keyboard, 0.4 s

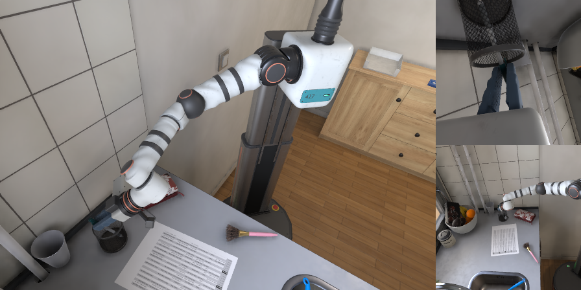R -284 683 368, -75 64 -19, 24 0 -97, 14. Camera 1700, 5 69 72, 100 -7 0

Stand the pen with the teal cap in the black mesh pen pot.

> z15
